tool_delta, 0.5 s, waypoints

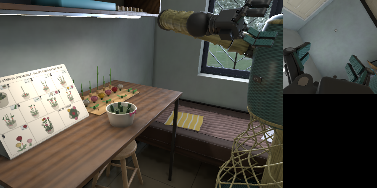R 353 7 590, 66 -3 -75, 58 65 48, 112. Camera 493, 1 34 94, 100 -2 0

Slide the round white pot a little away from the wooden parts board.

R585533379455515455500
